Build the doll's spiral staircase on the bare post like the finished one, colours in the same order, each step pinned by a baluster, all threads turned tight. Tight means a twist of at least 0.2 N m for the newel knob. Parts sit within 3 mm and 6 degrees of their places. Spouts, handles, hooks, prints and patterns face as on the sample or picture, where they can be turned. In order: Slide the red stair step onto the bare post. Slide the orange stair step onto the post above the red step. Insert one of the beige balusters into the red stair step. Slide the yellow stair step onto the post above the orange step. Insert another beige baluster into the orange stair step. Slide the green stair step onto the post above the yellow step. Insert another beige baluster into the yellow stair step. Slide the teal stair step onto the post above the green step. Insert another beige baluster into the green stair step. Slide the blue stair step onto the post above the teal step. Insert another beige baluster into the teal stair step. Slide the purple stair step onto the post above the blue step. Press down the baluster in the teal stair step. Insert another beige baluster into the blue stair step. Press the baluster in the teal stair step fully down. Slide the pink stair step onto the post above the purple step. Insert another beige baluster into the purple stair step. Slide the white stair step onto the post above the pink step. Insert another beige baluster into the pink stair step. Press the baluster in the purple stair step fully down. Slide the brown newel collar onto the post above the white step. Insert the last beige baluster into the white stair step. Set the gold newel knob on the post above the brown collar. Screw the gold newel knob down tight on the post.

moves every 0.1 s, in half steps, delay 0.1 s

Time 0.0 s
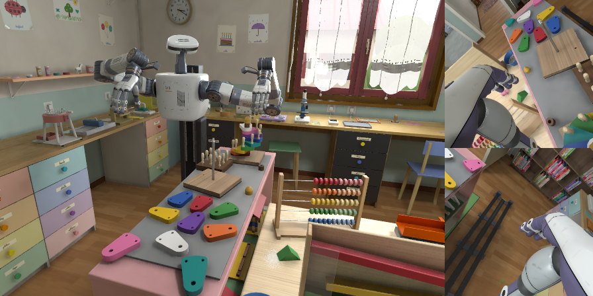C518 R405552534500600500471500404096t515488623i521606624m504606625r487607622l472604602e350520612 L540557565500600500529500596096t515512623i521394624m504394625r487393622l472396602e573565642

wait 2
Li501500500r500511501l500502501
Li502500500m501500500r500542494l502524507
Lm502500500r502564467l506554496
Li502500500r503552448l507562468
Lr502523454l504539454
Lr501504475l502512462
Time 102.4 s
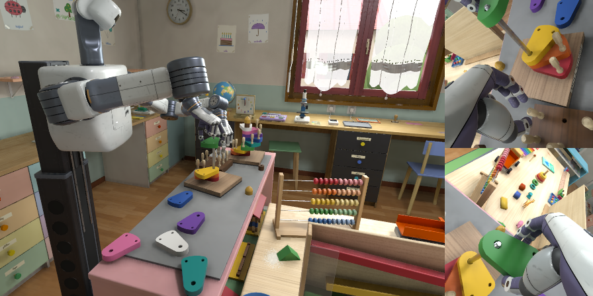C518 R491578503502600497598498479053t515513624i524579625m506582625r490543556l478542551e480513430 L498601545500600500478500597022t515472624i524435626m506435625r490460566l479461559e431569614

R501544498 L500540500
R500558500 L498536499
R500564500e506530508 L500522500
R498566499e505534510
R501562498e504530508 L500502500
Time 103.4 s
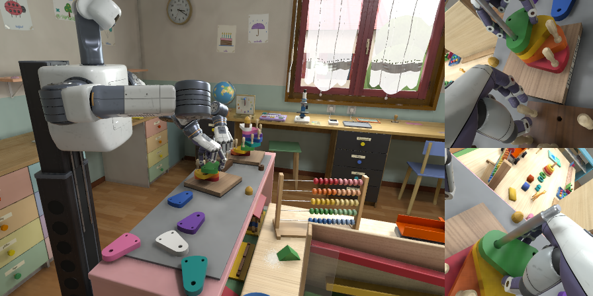C518 R491604503502600497598498479053t515513624i524579625m506582625r490543556l478542551e481528434 L498608545500600500478500597022t515472624i524435626m506435625r490460566l479461559e429571613

R500510500
R500504500
hold
hold
Rt501511499i500495500m500494499 Lt500495500i500506500m500505500
Rt500501500i500500501m500499500 L500500500498502499500
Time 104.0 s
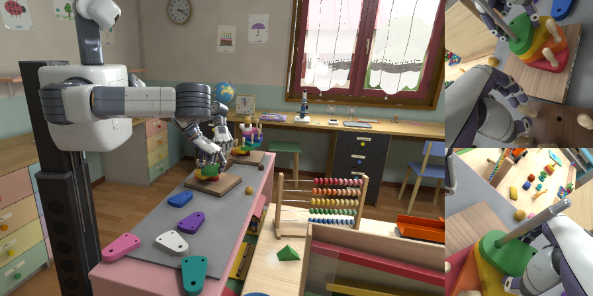C518 R491605503501600497598498479053t515513624i524579625m506582626r490543556l478542551e481529434 L498608545500600500478500597020t515471624i524436626m506436625r490460566l479461559e429571613

Rt500498500i500502500m500502500 Li500506500m500505500
R500502500500498500500t500496500i500504500m500504500 L500500500500502500500t500496500i500506500m500505500
Rt500492500i500508499m500508500r500499502l500499501 Lt500496500i500506500m500505500
Rt500492500r500500504l501498505 Lt500496500i500506500m500505500
R498498499t500492500m500502500r500499505l501499503 L500494500t500499500m500501500
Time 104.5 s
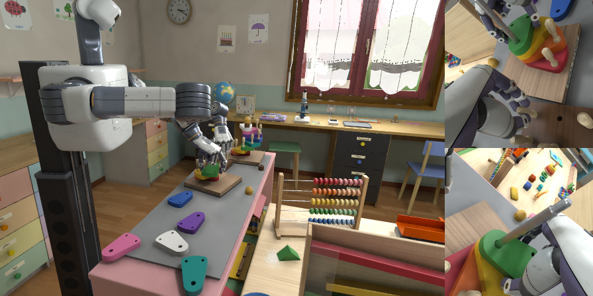C518 R491606503501600497598498480067t515506624i524587625m506590626r490542558l478541552e481529433 L498608545500600500479500598007t515466625i524445626m506443626r490460566l479461559e429571613

R498490499r500497505l501498505 L500486500t500495498i499503498m500502498r500500499
R503470492500498500500t500499500r500497504l501499504 L500464500t501490497i499504498m500503498r500500497l500500498
R504454482500492500500t500502500r500498503 L496440499t501489496m500504498l501500497
R510448455500478500500t500503500r500500502e492450433 L484416492t501492498i499503499m500503499r500500497
R516454427500458500500r500500502l500500502e481444387 L462402482m500504498r500500497l501499497
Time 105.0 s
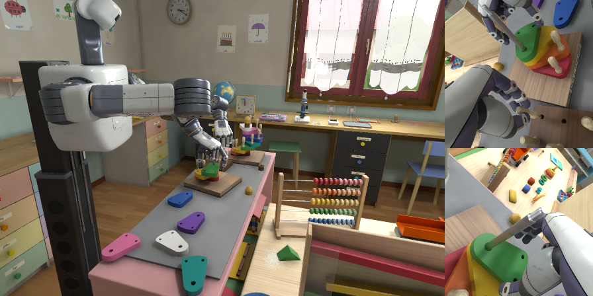C518 R492598499501600497599498487070t515504624i524589625m506589626r490540564l479539558e481523427 L497597544500600500479500598004t515464624i524446626m506443625r490460563l479461557e431568615

R521464399501430503500e457448329 L436402464498500499500t501494498r500500497
R520474384501408503500r500500502e426464297 L420412450t501493498r500500497l500500498
R516484385501402503500e404472306 L424436439497500501500t501491497i499504498r500500497l500500498
R513494394502408501500e399470349 L438456435t501490497i499505498m500505498l500500498
R512500413502422501500e414458401 L456476438497500501500r500499498l500499498
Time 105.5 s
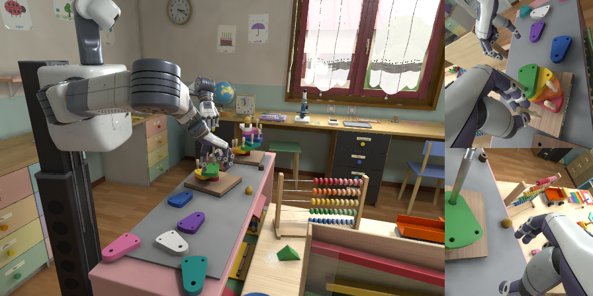C518 R496592472502600498583500556069t515505624i524589625m506589626r490540566l478539560e463513383 L480577531501600499479502598005t515464624i524446625m506443625r490460559l479461553e433563616

R510500438503440499500e440458447 L475490444r500499498
R506500453500454500500 L488500449l500499499
R505502457500460500500e471472481 L493502449r499499499l500499499
R505502455500462500500e472500473 L495508449
R504504455501462498500e470536459 L499518451
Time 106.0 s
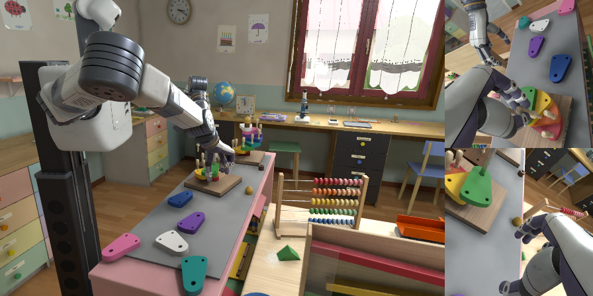C518 R498592459502600500551499586069t515505624i524589625m506589626r490540566l478539560e452506373 L476576518501600498479502598004t515464624i524446625m507443625r490459557l478459552e443568608

R501504456500460500500e470566453 L500526451498500499500r500499499l500499499
R500504453500456500500e469578455 L504530455
R499506442498446499500e468586459 L503538467
R497508431499436497500e471584468 L502542477
R494512417501426498500e480574480 L501540485
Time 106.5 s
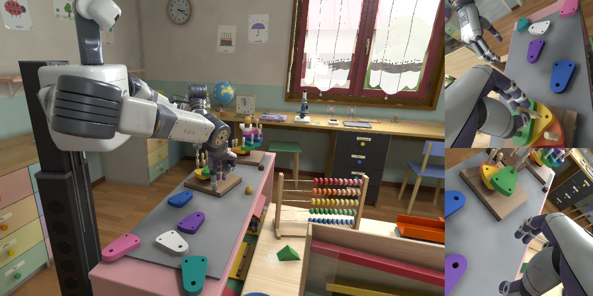C518 R498594445503600501511499599069t515505624i524589625m506589626r490540566l478539560e444525362 L477585508501600497479503598004t515464624i524446625m507443625r490458556l478458551e446574601

R491516401501410498500e490556492 L501528492e492512497
R487520387499396497500e507534505 L501518496500498500500
R481526381499390496500e514514509
R476530379498386495500
R471534379496384494500e514498509
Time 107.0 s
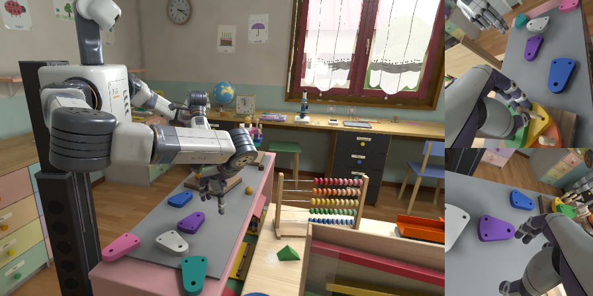C518 R494599416504600505430499572069t515505624i524589625m506589626r490540566l478539560e444533362 L477589507501600497478503597004t515464624i524446625m507443625r490458556l478458551e445576600

R469538380496386494500e507498505
R470544383496396494500e493496495
R470552394495414496500
R476554419495444496500
R484548445496470499500
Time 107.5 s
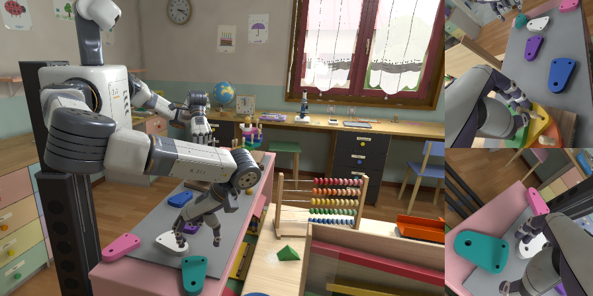C518 R487611390504600508400504500069t515505624i524589625m506589626r490540566l478539560e441534360 L477589507501600497478503597004t515464624i524446625m507443625r490458556l478458551e445576600

R493534472496488499500
R500518489 Lt502490497m499506497r500499500
R501508498
hold
hold
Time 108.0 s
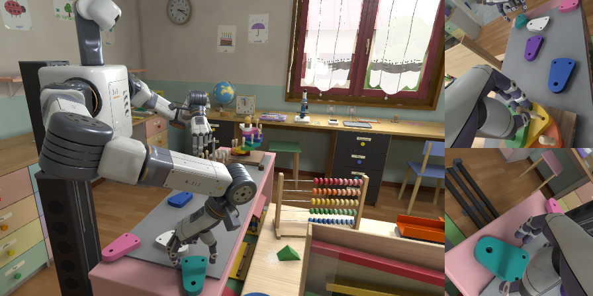C518 R486615386504600506400504495069t515505624i524589625m506589626r490540566l478539560e441536360 L477589507501600497478503597004t516464624i524446625m506443625r490457556l478458551e445576600

hold
Lt501493498i499503499m500504498
Lt501494498
R502500501
Ll500500501
R502500501
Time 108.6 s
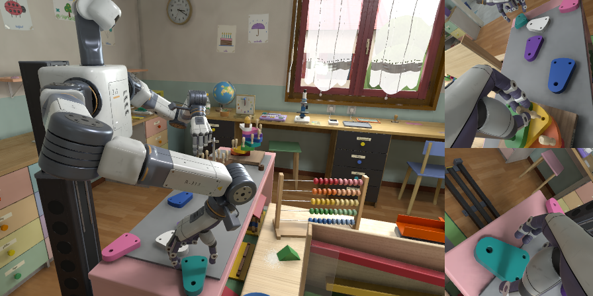C518 R486615386504600506400504495069t515505624i524589625m506589626r490540566l478539560e441536360 L477589507501600497478503597005t516464624i524446626m506444625r490457556l478458551e445576600

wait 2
R500506500 L500502500
R497514501 L500506500502500501500
R497530501 L498512499504500501500
R498540499 L499514497505500504500
R498536499 L501518498
